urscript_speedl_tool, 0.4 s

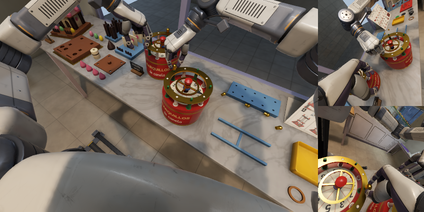R 62 332 411, 0 100 0, -94 0 -34, 6, tips 15 31 124, 16 59 125, 6 45 63, -10 43 56, -22 42 51. L -80 278 466, 0 100 0, -98 0 -17, 37, tips 15 -21 124, 24 -73 126, 6 -73 125, -10 -40 66, -21 -39 59. Camera 550, 0 84 55, 100 0 0

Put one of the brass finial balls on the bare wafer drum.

speedl(in_tool([0.002, -0.001, -0.005, 0.00, 0.00, 0.00]), a=5) # right
rq_move(255) # right
set_thumb([0.000, 0.000, 0.000]) # right
set_index([0.000, 0.000, 0.000]) # right
set_middle([0.000, 0.000, 0.000]) # right
set_ring([0.000, 0.000, 0.000]) # right
set_little([0.000, 0.000, 0.000]) # right
speedl(in_tool([0.000, 0.000, 0.000, 0.00, 0.00, 0.00]), a=5) # left
rq_move(158) # left
set_thumb([0.000, 0.000, 0.000]) # left
set_index([0.000, 0.000, 0.000]) # left
set_middle([0.000, 0.000, 0.000]) # left
set_ring([0.000, 0.000, 0.000]) # left
set_little([0.000, 0.000, 0.000]) # left
